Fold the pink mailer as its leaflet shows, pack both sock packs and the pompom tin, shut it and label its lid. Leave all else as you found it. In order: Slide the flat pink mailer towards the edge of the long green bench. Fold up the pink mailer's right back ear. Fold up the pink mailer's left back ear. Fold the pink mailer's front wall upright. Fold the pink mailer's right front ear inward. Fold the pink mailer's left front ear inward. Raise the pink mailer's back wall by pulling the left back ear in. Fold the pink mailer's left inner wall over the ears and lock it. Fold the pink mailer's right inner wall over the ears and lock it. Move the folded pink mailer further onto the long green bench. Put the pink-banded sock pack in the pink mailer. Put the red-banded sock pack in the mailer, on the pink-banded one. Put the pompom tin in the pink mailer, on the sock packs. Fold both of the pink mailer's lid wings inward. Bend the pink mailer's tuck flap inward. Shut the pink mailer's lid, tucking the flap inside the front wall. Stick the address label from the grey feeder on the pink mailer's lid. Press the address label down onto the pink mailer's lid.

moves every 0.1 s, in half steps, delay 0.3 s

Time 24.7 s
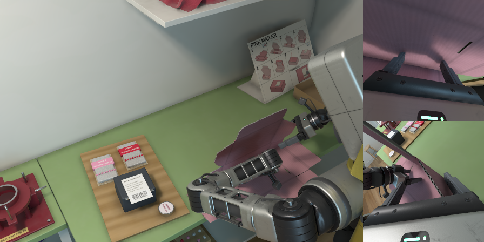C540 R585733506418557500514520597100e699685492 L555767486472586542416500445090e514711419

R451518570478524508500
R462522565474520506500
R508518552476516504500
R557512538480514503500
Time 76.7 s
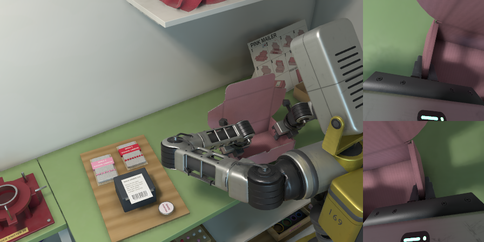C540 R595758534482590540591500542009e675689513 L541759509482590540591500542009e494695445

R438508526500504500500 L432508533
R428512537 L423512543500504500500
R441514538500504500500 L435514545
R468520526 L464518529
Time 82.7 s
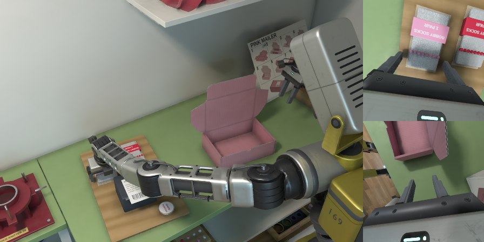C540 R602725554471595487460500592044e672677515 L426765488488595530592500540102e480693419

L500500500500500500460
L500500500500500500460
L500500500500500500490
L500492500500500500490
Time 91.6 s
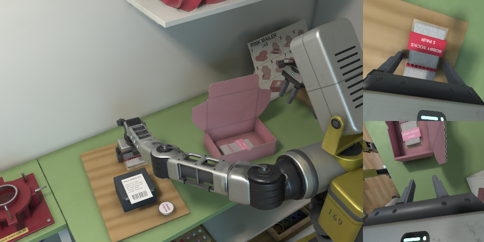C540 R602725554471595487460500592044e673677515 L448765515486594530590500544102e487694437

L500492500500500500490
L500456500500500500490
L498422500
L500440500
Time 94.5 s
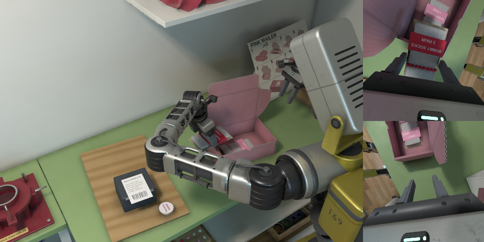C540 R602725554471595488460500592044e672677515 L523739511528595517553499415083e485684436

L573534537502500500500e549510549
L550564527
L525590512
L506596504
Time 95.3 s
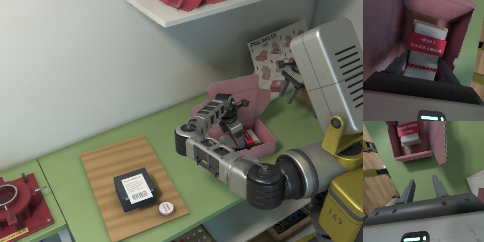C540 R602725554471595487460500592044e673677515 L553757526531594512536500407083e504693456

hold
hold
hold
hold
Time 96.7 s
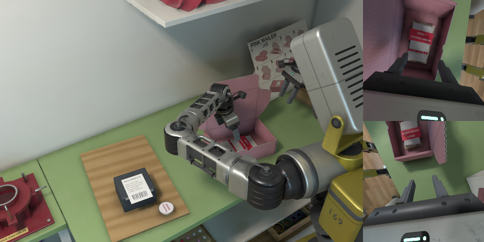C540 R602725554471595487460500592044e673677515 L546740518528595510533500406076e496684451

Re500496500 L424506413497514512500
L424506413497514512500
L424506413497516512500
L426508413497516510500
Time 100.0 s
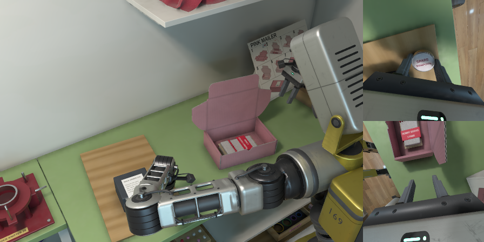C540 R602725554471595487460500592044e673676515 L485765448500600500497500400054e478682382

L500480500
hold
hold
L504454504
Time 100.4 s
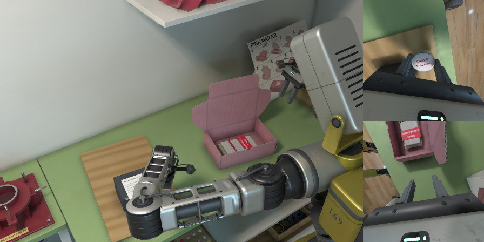C540 R602725554471595487460500592044e673676515 L485754448500600500497500400054e478681378

L509414513
L529426540500494500500
L551460571500488498500
L562484586498486500500
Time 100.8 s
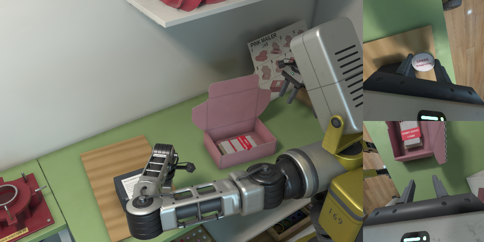C540 R602725554471595487460500592044e673676515 L485750448500600500497500400054e479680378

Re500500498 L564496590500484500500e490492611
L564500590502484500500e498490610
L564500590502484500500e510496610
L564500590500484500500e517500607
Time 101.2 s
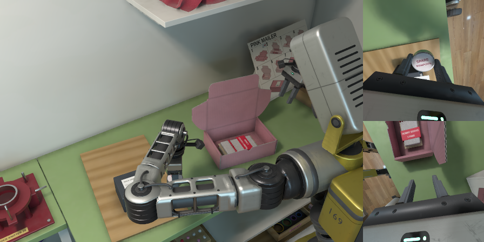C540 R602725554471595487460500592044e673676515 L494739461500600499504499400054e476680392

L564498590500486500500e527496606
L564500588502486500500
L564500588502484500500
L564500590502484500500
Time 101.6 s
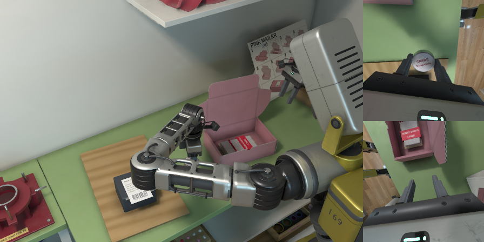C540 R602725554471595488460500592044e673677515 L508739481500600499517499401054e477679416

L566500588502484500500
L574500581502486500500
L579500573502490500500
L587500566
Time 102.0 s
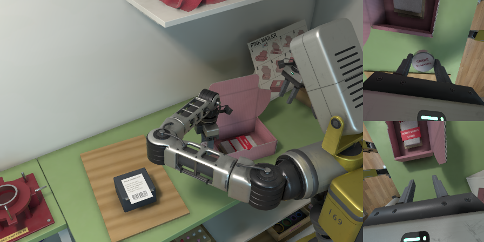C540 R602725554471595488460500592044e673677515 L523739501500600500528500404054e487679439

L589504562500498500500
L586518556
L575538547
L544570529
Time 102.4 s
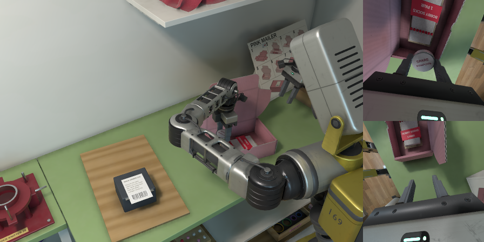C540 R602725554471595488460500592044e673677515 L540739517500600500536500407054e502680456

L513592511
L498578502
L498546500
L500520500
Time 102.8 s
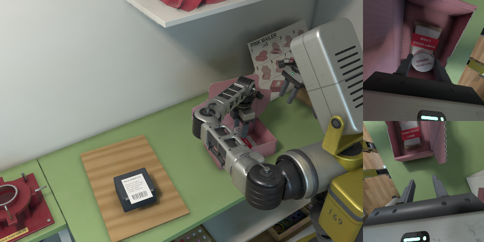C540 R602725554471595488460500592044e673677515 L556748527500600499536499407054e518685466

L498506500502500500514
hold
L498500498500500500500
hold
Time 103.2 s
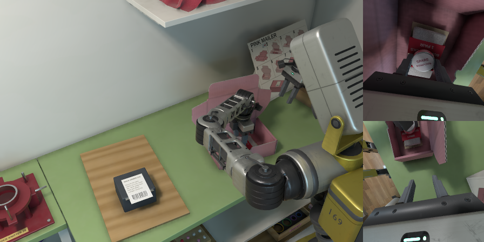C540 R602725554471595488460500592044e673677515 L556759528500600500536500407054e520691466

hold
L500500500
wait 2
R494490504 L502458496
R488480507 L501416492
R486474507502498498500 L493400490
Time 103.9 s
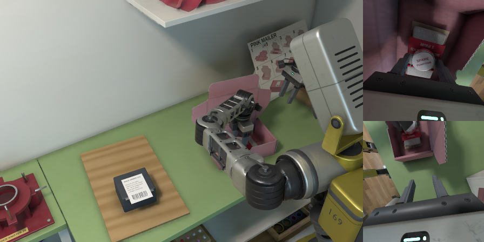C540 R602725554471595487460500592044e673677515 L556759527500600500536500407068e520691466

R486474507502498496500 L481408485500500496476
R487476509502500496500 L461420481500502494500
R487476509502500494500 L440432476501502492500
R486476507502498494500 L428440475501500492500
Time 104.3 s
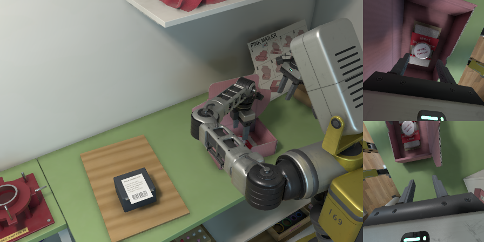C540 R599721556472595488460500591044e670675515 L555742526500600501536501407066e516684465

R484478507502498494500 L424446473499500492500
R485480509502498494500 L424448473499500492500
R483482511502498494500 L424448475501502492500
R481486511502500494500 L422448479501502492500
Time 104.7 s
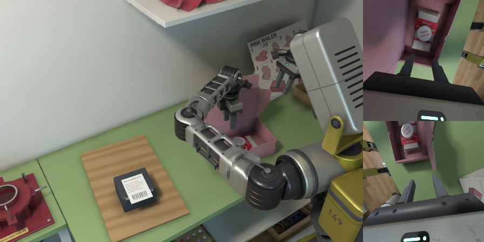C540 R597716557476596488459501591044e664672516 L543729521505600502535500406044e504677458

R477490510502500494500 L421452489501500492500
R475496510501498492500 L431464523501500492500
R475500510502498494500 L442478556500500494500
R479504510502500496500 L459490569500500496500
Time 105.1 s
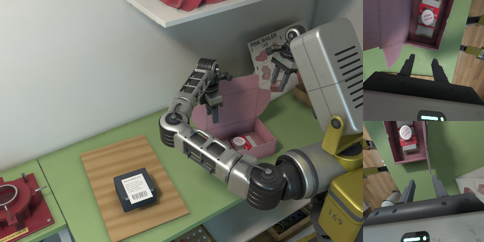C540 R592712559481598489458502591044e656669517 L524716515513599503534498406044e494673448

R483504509 L473498568
R482502505 L480500560
R490502503 L488502535
L497502512
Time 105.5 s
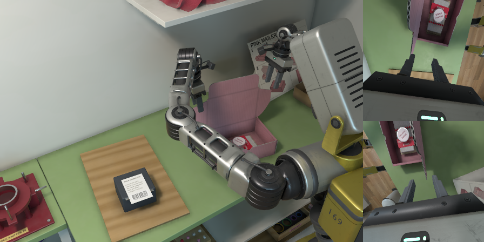C540 R587712561485598490458503591044e647668516 L513712527518598503534497406044e498671452

hold
L500500502
L500500502500500500500
hold
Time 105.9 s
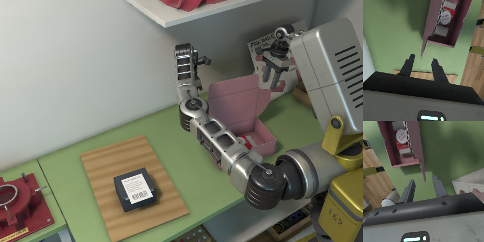C540 R585712562485598490458503591044e643668516 L510712533517598503534497406044e508670460

hold
R496524498 L506526502500502500500
R494550494 L510550503
R494560494500502500500 L510560505
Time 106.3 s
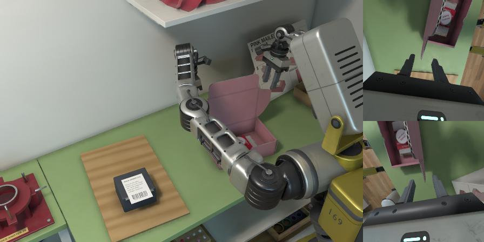C540 R585712562485598490458503591044e643668516 L510712533517598503534497406044e508670460

R496554494500502500460 L510554505502502500460
R498532496500502500460 L508534501502502500460
R498510498500500500467 L502512500500500500460
L500500500500500500488
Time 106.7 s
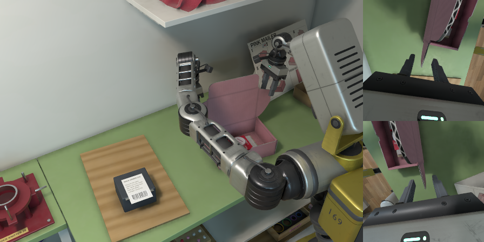C540 R584722561485598490459503591044e645672517 L513722534517598503533497406044e507674460

hold
hold
R500500498500506500500 L502500498500494500500
R503500486502538500500 L507500489500462500500
R506500474502570498500e554484500 L513498479500430502500
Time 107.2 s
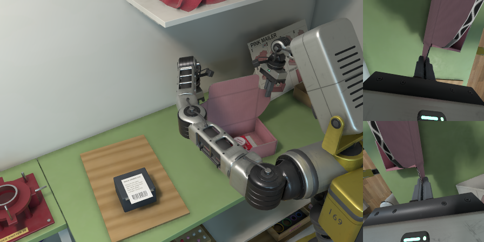C540 R584725561485598491459502591002e645674517 L513725534517598504533498405002e507676460

R504500468502584500500 L520500475502416502500e449492453
R498500466502588500500 L524500476502414502500
R494502466504590502500 L529500478502412500500
R490502467504590502500 L531500482504412500500
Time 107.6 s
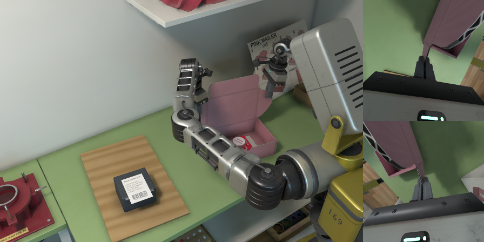C540 R585725558483599496485501599002e652673517 L514725531515599509557499418002e501677455

R486504467504590504500 L531502486506414500500
R482504469506588506500 L534504492508414499500
R478506473507588510500 L534504494510412499500
R478506475509584511500 L532506496514418497500
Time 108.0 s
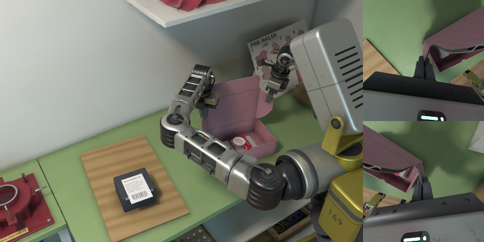C540 R584725551484598511550498587002e659669516 L520725526505598519595501470002e494674448

R488512475517558515500 L523510488522444500500
R500516474527528514500 L517516481531472508500
R508520473533510514500 L512520475533490510500
R510524475533504514500 L510522475533498512500
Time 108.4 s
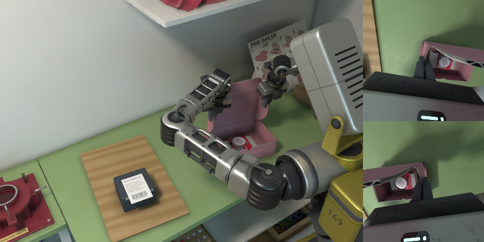C540 R580726545489597524590499544002e656667516 L526726525492596525596501526002e494673448

R510526477533500512500 L506524476531500514500
R511526479533498510500 L506526476531502514500
R511528481535496510500e498520502 L504528478531504516500
R509528483533494508500 L503528482529506516500
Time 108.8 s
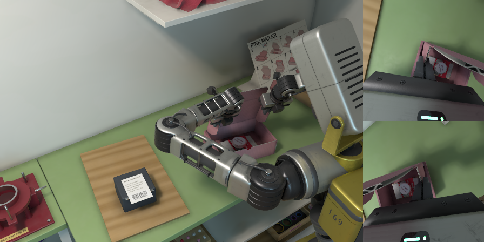C540 R581730539484586549596503526002e660667516 L530730520480585548590496544002e490675443

R505516490520496505500 L501516490517504509500
hold
hold
L500500500
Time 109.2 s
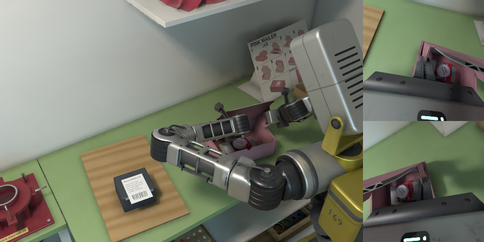C540 R583736534475569568595503531002e661672517 L532736515473569568592497539002e487682439

R500500500500500500524
hold
hold
hold
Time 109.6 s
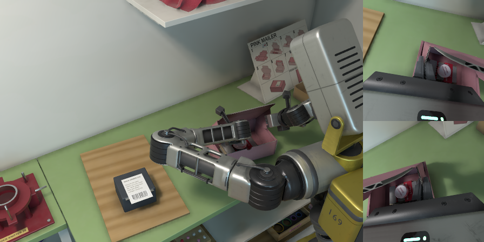C540 R583736534475567570595503531002e660673517 L532736515473567569592497539002e487683439

R500498500
R503490490
R508478477
R512472473
R512474475498500502500
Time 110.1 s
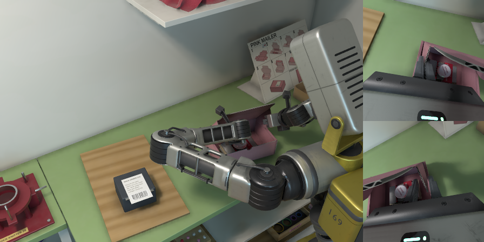C540 R583736534475567570595503531026e661673517 L532736515473567569592497539002e487683439

R519480479488498507500
R525484482475496514500
R527494486450494528500e616498468
R527502488427490539524e637508448
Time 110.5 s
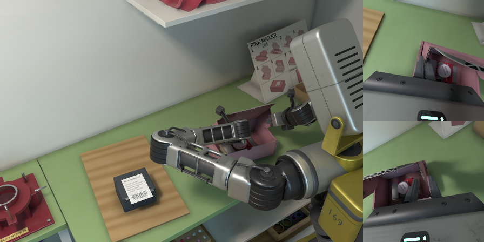C540 R585731528474567569595504532026e663670516 L532736515473567569592497539002e487683439

R524500492425488541500e620522444
R520496493431490541500e587546450 L500502500
R518492497435492539500e563558460
R518490501436492537500e540558469
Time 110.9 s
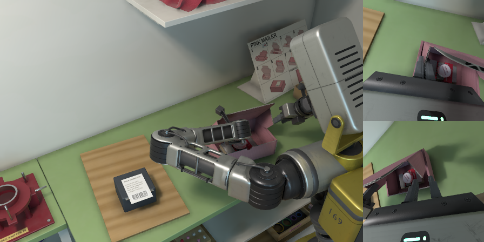C540 R591729525458581541590532529031e685670509 L532736515473567569592497539002e487682439

R518486501436490537500e523560478
R508480501431490541500e500558494
R493472509423488545500e471558514
R479464513417488548500
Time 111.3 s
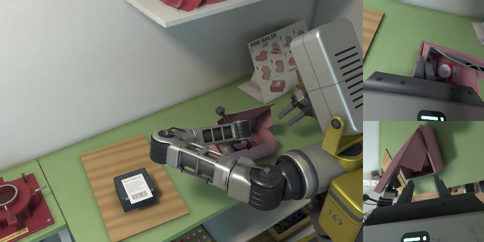C540 R596728524433574497574567509050e699681500 L532736515473567569592497539002e487683439

R473458516415488548500
R473456518413486550500
R473458520413486550500
R464464504433490539500
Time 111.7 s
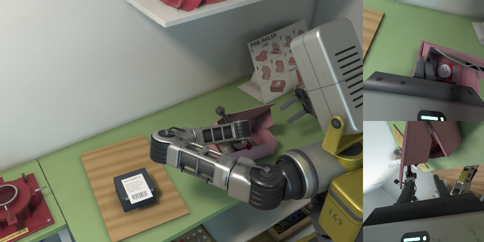C540 R596723526418543462553581476050e695694502 L532736514473567569592497539002e487682439

R442468476467494518500
R443476466492498505460
R471490480500500500460
R494500494500500498467
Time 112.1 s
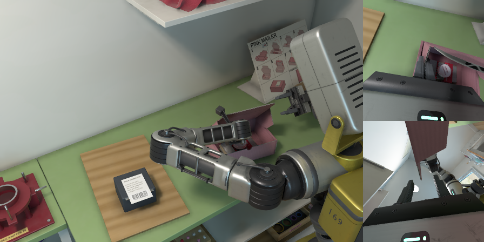C540 R590714530418481446530566431050e679709506 L532736514473567569592497539002e487682439

hold
hold
hold
hold
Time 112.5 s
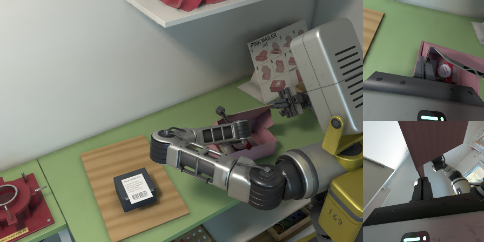C540 R582710525420473447527562426002e677710506 L532736514473567569592497539002e487683439

hold
L500500500500500500524
hold
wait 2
L501486484
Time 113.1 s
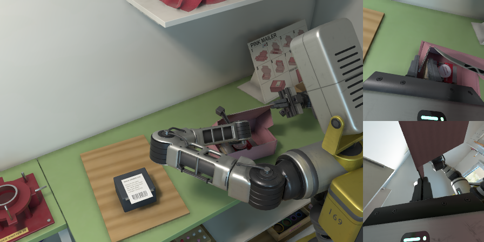C540 R582710525420473447528562426002e677710506 L532736514473567570592497539027e487683439

L503460454e484474477
L482452439e473468452
Re498496502 L442470446e460480419
L413488464e461488400
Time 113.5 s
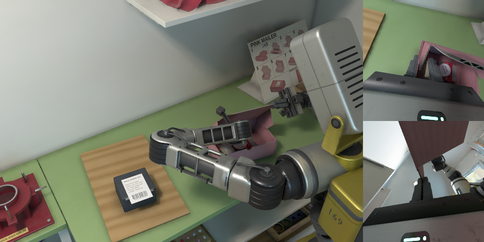C540 R582710525420473447528562426002e677710506 L532735513473567569592497539026e487682438

L405496487
L419492522494500496500
L444490558483502493500
L466488585477504490500
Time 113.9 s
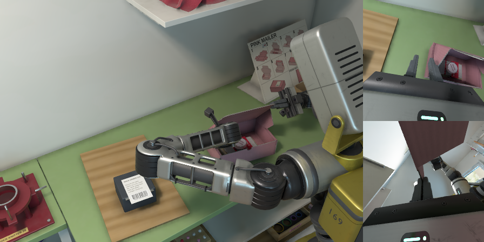C540 R582710525420473447528562426002e677709506 L519728502473567569592497539026e479677422

L476486594475504488500
L480486594475502488500e534472580
L480486594477504488500
L490488593477504488500
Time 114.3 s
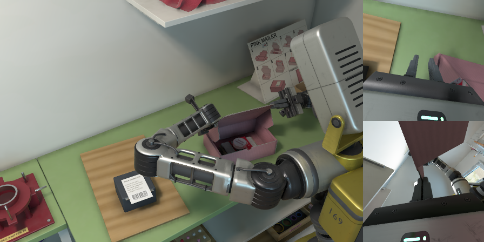C540 R582710525420473447528562426002e677709506 L507726515479577561593496538026e479674420

L510494590475504488500
L541504577475504488540
L572516559475504488540
L589524544479504489540
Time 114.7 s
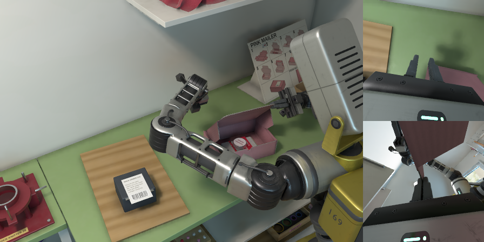C540 R582710525420473447528562426002e677710506 L504723536488588546593494536026e488670439

L593524540485502493540
L589530538492500497533
L587538538
L572556531
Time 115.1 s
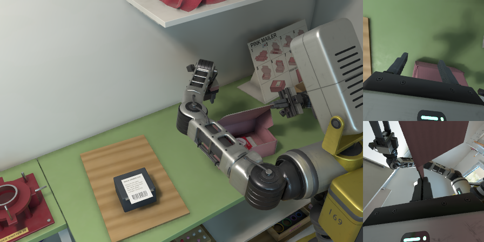C540 R582710525420473447528562426002e677710506 L520726548498595530593491534093e506672459

L554576520
L539592513
L535596508
L528576496496502500500
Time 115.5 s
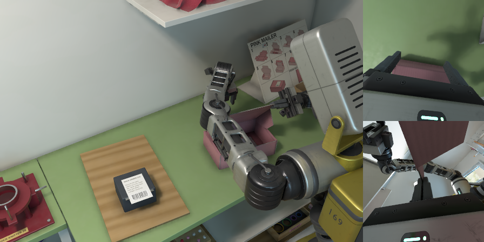C540 R582710525420473447528562426002e677710506 L537736556499596528593491535110e524678469

L519540479488502497500
R504510494521500507500 L512514469486502495500
R511528479556502520500 L510504471488500495500
R514540473578502529500 L507500481490500497500
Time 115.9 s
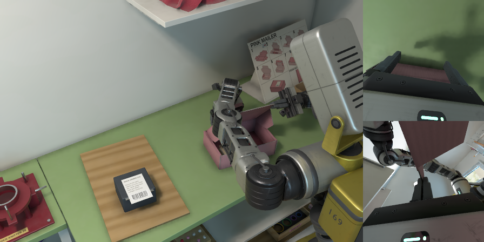C540 R582710525420473447528562426002e677710506 L544754556499597525594492534110e534688471

R512546475584502530500
R509546479584500530500
R507548483584500528500
R503548490582500528500e512496497
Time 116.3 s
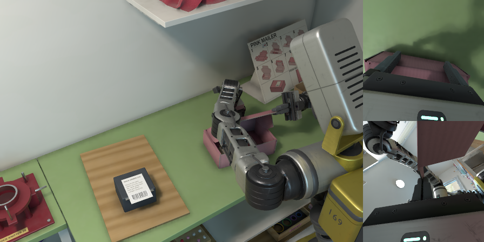C540 R584716520423484439515590459002e678711505 L546755551502599517594492534110e533689471

R502548496582500530500
R500546500582500530500
R498544504582502528500
R497542510582502528500
